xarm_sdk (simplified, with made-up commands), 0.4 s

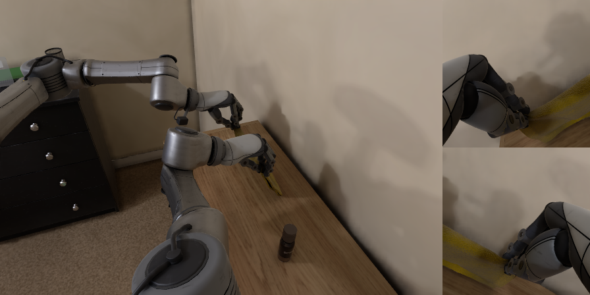R 726 209 113, 49 -2 -87, 87 -3 49, 0, tips 17 42 135, 26 55 136, 5 56 136, -11 51 132. L 733 410 111, 48 -2 -88, -87 3 -48, 0, tips 17 -41 135, 26 -54 136, 7 -57 136, -11 -52 131. Camera 453 -273 627, 25 73 -64, 94 -33 -1
right.set_servo_cartesian([726.0, 208.7, 113.2, 150.9, -0.1, 87.8])
right.set_gripper_position(0)
right.move_thumb(17.0, 42.1, 135.2)
right.move_index(26.4, 55.3, 136.1)
right.move_middle(4.8, 56.4, 136.2)
right.move_ring(-11.1, 51.5, 131.6)
left.set_servo_cartesian([732.8, 410.2, 111.3, -151.1, -0.1, -92.1])
left.set_gripper_position(0)
left.move_thumb(16.8, -40.8, 135.1)
left.move_index(26.2, -54.1, 135.6)
left.move_middle(6.5, -57.3, 135.6)
left.move_ring(-11.3, -51.7, 131.3)

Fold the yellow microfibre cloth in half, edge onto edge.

right.set_servo_cartesian([669.0, 211.3, 71.0, 149.8, -0.1, 87.8])
right.move_thumb(22.4, 81.1, 114.8)
right.move_index(19.8, 33.2, 125.8)
right.move_middle(5.9, 44.1, 129.3)
right.move_ring(-11.1, 51.4, 131.6)
left.set_servo_cartesian([675.8, 412.3, 70.6, -150.0, -0.1, -92.2])
left.move_thumb(20.8, -72.8, 121.2)
left.move_index(20.6, -36.0, 127.6)
left.move_middle(6.3, -47.3, 130.7)
left.move_ring(-11.6, -52.3, 131.3)
